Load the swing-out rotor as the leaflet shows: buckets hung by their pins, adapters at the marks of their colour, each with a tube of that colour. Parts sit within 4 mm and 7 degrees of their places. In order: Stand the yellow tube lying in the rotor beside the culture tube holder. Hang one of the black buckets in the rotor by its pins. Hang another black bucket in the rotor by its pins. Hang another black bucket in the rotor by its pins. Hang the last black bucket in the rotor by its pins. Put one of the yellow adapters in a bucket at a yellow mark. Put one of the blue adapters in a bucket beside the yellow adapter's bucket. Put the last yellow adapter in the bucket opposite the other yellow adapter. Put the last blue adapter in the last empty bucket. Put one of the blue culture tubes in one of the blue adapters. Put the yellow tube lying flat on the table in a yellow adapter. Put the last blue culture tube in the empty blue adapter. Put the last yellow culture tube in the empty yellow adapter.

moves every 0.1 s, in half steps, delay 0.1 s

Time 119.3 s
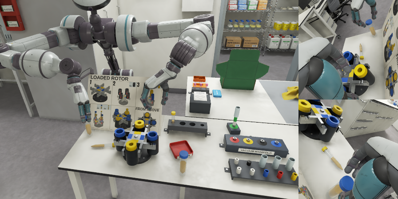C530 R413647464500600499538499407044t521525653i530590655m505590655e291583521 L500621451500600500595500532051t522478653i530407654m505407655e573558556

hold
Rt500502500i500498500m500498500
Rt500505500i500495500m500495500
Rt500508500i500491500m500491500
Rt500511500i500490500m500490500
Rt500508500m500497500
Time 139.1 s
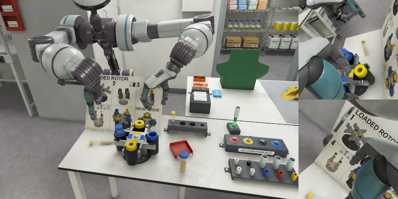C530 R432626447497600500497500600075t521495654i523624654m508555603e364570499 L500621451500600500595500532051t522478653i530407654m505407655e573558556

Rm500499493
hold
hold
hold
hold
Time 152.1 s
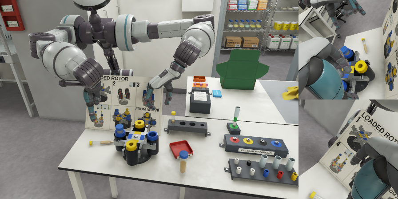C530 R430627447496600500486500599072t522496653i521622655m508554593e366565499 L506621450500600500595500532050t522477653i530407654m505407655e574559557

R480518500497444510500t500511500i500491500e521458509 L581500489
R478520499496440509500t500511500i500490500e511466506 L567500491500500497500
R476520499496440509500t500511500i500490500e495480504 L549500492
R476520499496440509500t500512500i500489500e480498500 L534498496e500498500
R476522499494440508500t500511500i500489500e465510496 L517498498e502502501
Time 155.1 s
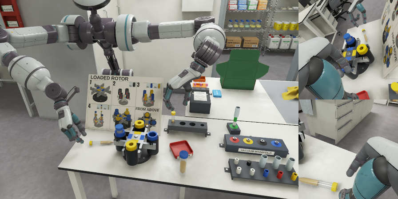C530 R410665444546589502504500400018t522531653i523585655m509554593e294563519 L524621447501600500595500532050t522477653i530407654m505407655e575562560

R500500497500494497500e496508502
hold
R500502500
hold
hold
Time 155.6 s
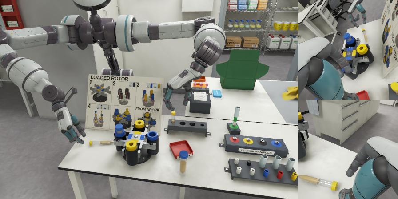C530 R410665444547588504508500400018t522531653i523585655m509554593e293565520 L524620447500600500595500532050t522477653i530407654m505407655e575562560

hold
hold
hold
R509510502
R518520503
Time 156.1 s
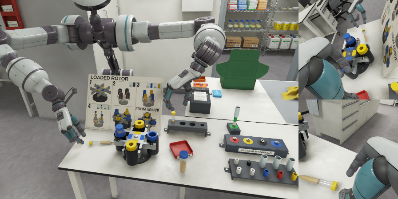C530 R410665444547588503508500400018t522531653i523585655m509554593e293565520 L524620447500600500595500532050t522477653i530407654m505407655e575562560

R528532503
R534534501
R530530500
R520518500
R509510502
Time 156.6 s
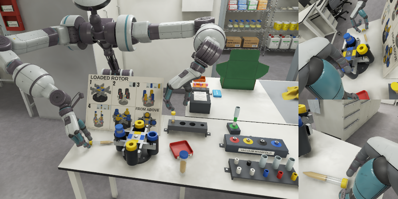C530 R417672444547588504508500400018t522531653i523585655m509554593e297573517 L524621447501600500595500532050t522477653i530407654m505407655e575562560

hold
hold
Rt499502500i500499500
Rt499505500i500496500
hold
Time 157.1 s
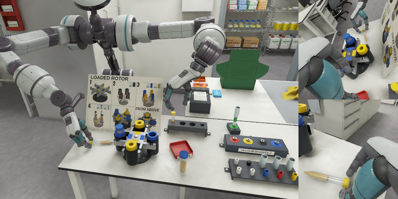C530 R417672445547588504508500400016t522532653i523584655m509554592e298574516 L524620447501600500595500532050t522477653i530407654m505407655e575562560

Rt500505500i501495500
Rt499505500i500495500
Rt499505500i500496500
Rt499506499i500495500
Rt499507499i501495500
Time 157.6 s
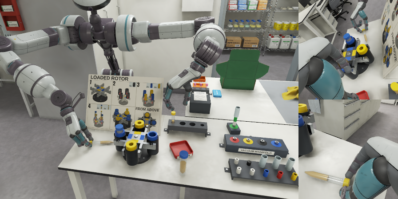C530 R418672445547588504508500400009t522537654i523578655m509554592e298574516 L524620447500600500595500532050t522477653i530407654m505407655e575562560

Rt499502499i500499500
Rt499508498i501494498m500500499
Rt500514496i502488496m500500496
R498504499500500500500t500518495i502484495
Rm500500496
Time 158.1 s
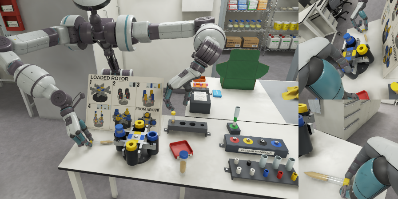C530 R418673445548588504508500400006t523539653i524575655m509554590e298574516 L524620447500600500595500532050t522477653i530407654m505407655e575562560

Rm500500496
Rm500500496
Rm500500496
hold
R498500499m500500496
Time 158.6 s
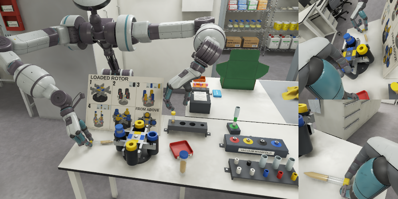C530 R418673445548588504508500400005t523539653i524575655m509554584e298574516 L524620447500600500595500532050t522477653i530407654m505407655e575562560

R498476499
R500446500499498502500t501515496i502487496m500500496e504446501
R507414498497492510500t502513496i502489496m500501497e526392495
R512398497497484520500t502508498i501494498e552352492 Le498496499
R518388493496476532500t502509498i501492498m500501499e564352496
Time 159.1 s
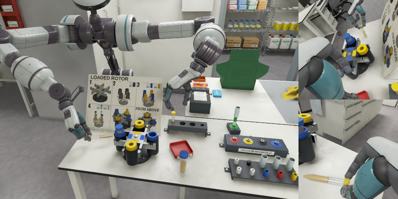C530 R418661444544590504511499401006t521540653i524576655m509555579e299563516 L524620447501600500595499532050t522477653i530407654m505407655e575562560

R522388491495472536500t502510497i502489497
R524386491492470537500t502512497i502487496e568372509
R522388494489472537500t502514496i502486495e555400514
R521390496488472536500t502512497i502488496
R521390496486470537500t502511497i502490497e539436515
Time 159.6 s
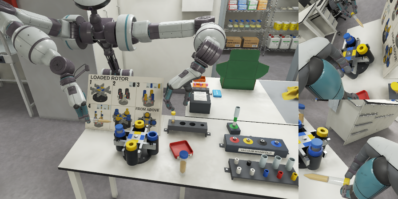C530 R422633442513599504535499406006t522540653i524576655m509556578e314530517 L524621447500600500595500532050t522477653i530407654m505407655e575561559

R522390494483470535500t502507498i501493498e530452513
R526394495482470534500
R538402486478468536500e546460505
R555414477474466538500e549494485
R576440467472466537500t501509498i501492498e563516470
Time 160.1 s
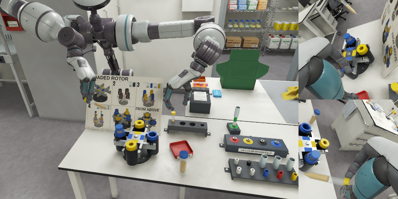C530 R428605439483598486560499420007t522539653i524576655m509556578e324516521 L524620447501600500595500532050t522477653i530407654m505407655e575561559

R587466456470466533500t501510498i501491498
R596486450470468530500t501512497i501489497
R596498450468470526500t501513497i502487496
R598506451467470523500t502514496i503485495
R595512452466470522500t502516495i503484494e576548470
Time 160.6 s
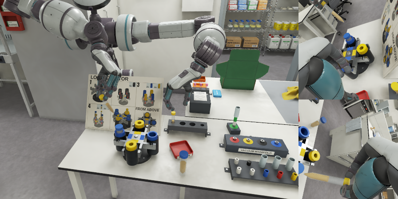C530 R450598426466583455580500440006t522540653i524576655m509556578e346518514 L525621447501600500595500532050t522477653i530407654m505407655e575561559

R591528454464468520500e552592454
R581546454461468518500i502484495e529622449
R565560461463470515500e512630454
R546564472467474510500e502628461
R529556485474478508500e489610471
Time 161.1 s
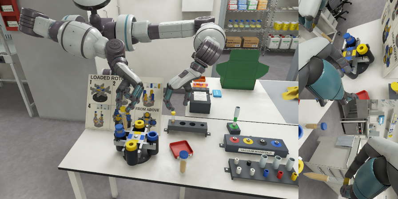C530 R471606414469559426593501463005t522540653i524576655m509556578e359540504 L524621447501600500595500532050t522477653i530407654m505407655e575561560

R516544492482484504500e483590482
R507524498490492503500t502513497i502486496e490556490
R503508500t502511497i502488496e495524496
R502504501498500499500t502506499i501493498e500502500
R500504500
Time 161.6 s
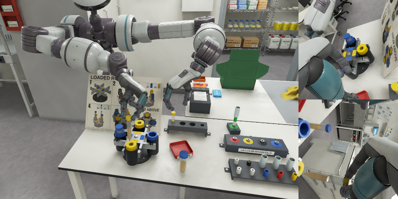C530 R474613412475550417596500471006t523540653i524576655m509556578e358558500 L524620447500600500595500532050t522477653i530407654m505407655e575561560

Rt501507498 L500500500
hold
hold
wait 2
R498500499
hold
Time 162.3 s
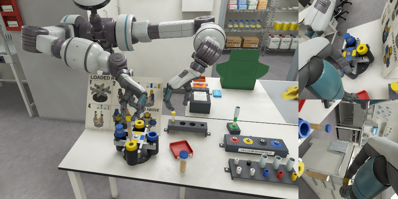C530 R474613412475550417596500471007t523539653i524576655m509556578e358558500 L524621447500600500595500532050t522477653i530407654m505407655e575561560

hold
hold
R502502504504500501500e501508498
R504508505509500502500e500520497
R502520504e495534496
R500528500e495538496
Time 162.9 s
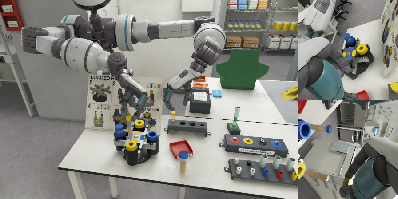C530 R475615413475553419596501471007t523539653i524576655m509556578e357562500 L524621447500600500595500532050t522477653i530407654m505407655e575561560

R498534499e497532498
R500534497e498526499
R500540500
R500546500
R500550500
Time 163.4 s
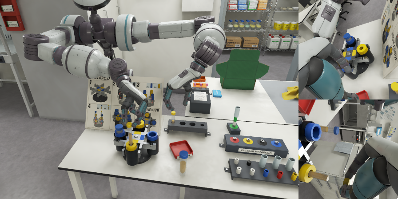C530 R474623413475553419596501471007t523539653i524576655m509556578e357568499 L524621447500600500595500532050t522477653i530407654m505407655e575561560

R500550500
R502548501e497552500
R502548501e497568500
R500540500t500508498i501492498e496556502
R498528499i501493498e499530502
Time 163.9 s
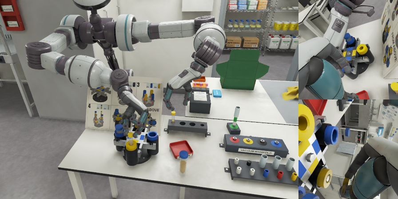C530 R475636413474553419596501471007t523539653i524576655m509556578e357582499 L524621447500600500595500532050t522477653i530407654m505407655e575561560

Re499510502
Rt500507498
R500500500
hold
hold
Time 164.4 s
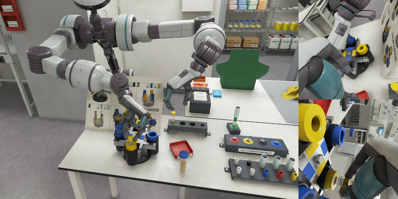C530 R474639413475553419596501471007t523539653i524576655m509556578e357583499 L524620447500600500595500532050t522477653i530407654m505407655e575561560

hold
Rt500504499i500496499 L502510474500492500500t500497500i500503500m500503500
R500496500t501500500i500500501 L503518447500482500500i500501500m500502499
R498474499t500499500i500501500 L503530417500474500500t500490499i500506500m500504499e473480447
R497446498 L502534401500468500500t500499500i500501500m500501500e467486437
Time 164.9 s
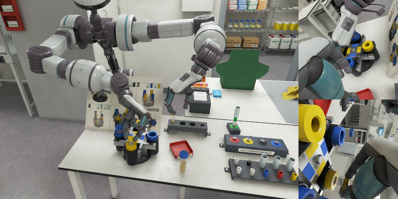C530 R475637413475553419596501471008t523538653i523577655m509556578e357582499 L525624438500600500591500542044t522474653i530409654m506409654e572558553

R487418497500506500500t500499500i500501499 L503538394498464499500t500496499i500503500m500502500e461482430
R474406495500510500500t500499500 L504536392497464500500t500503500i500499500m500500501
R448422493502514501500t499495500i499505500m500500501e476428502 L504536392497464500500
R424446485502516501500m500499507e467404507 L502536396497466500500m500499500
R406474481500516500500t499497500m500498509e459390514 L500534404497468498500
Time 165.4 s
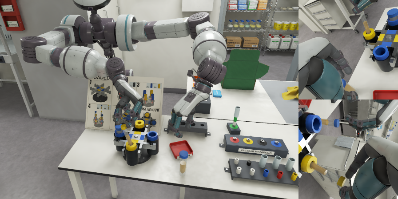C530 R467619412468553421593502464013t523535653i523581655m509556579e354570499 L526633414499600502575499566042t522473653i530410654m506410655e563555537

R396488478500514500500m500498509e452410516 L503528417497472498500
R395500480501514498500i500501500m500498505e442452513 L503522440496480499500
R393498479501514498500m500499504e436480511 L502512458496486499500
R396500481502514501500m499500503e435492513 L501506478
R399498481502514501500
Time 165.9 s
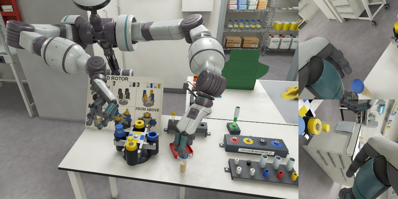C530 R437617406458553426587501452015t522533653i523584655m509552591e337552503 L526639397500600501562500579043t522473653i530410654m506410654e552556523

R411500482500512500500m500501502
R424500485500510500500m500501501 L500500500
R446500489500508500500m500502501
R462500491500506500500m500501501
R481500495
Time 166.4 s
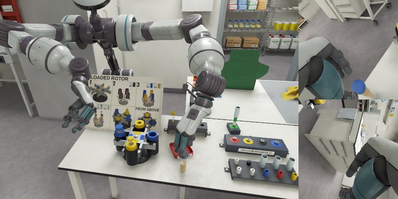C530 R420617403453553430584501445016t522533653i523584655m509554592e327552506 L526639397500600500561500579043t522473653i530410654m506410654e552556523

hold
hold
hold
hold
L494514505
L487528510500500503500
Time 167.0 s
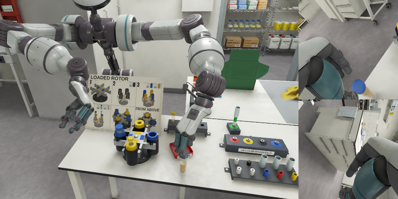C530 R418617402452553430583501444016t522533653i523584655m509554593e325552506 L526639397500600500562500579043t522473653i530410654m506410654e552556523

L490536510
L498534503
L500528500
L500518500
L500506500
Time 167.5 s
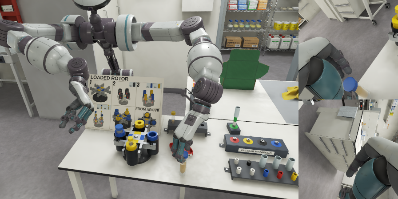C530 R418617402452553430583501444016t522533653i523584655m509554593e325552506 L525646398499600500562500579043t522474653i530410654m506410654e552559523

hold
hold
Lt500497500i500503500m500503500
Lt500494500i500506500m500507500
Lt500491500i500509500m500510500
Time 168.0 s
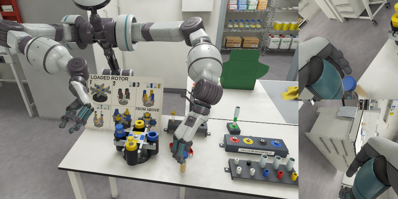C530 R418617402452553430583501444016t522533653i523584655m509554593e326552506 L525647398499600500561501579041t522472653i530412654m506411654e552559523

Lt500490500i500511500m500511500
Lt500491500i500506500m500505500
Lt500501500i500501500m501500500
Lt500495498i500503499m500501499
Lt501489496i500508497m500504498
